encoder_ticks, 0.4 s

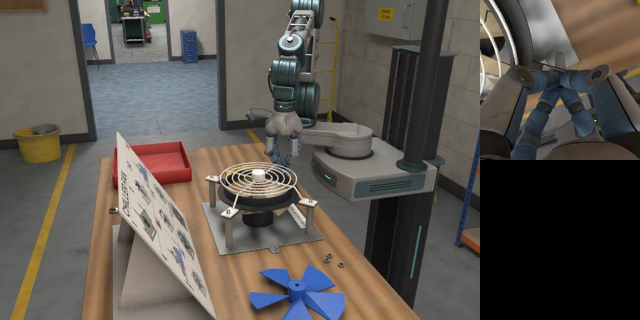R joints 30 -86 -16 142 1 54 -142, 324 91 121, 0 -1 -100, -95 -30 0, 6, tips 0 -12 158, 13 0 158, 0 13 157, -12 0 157. Torso joints 598. Base. Camera 723 1159 597, -23 -90 -38, -97 25 -1
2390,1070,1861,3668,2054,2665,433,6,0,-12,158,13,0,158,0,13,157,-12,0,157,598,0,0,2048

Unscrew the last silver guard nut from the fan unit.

2391,1068,1865,3672,2054,2657,148,0,0,-10,157,8,0,156,0,10,156,-7,0,155,597,0,0,2048
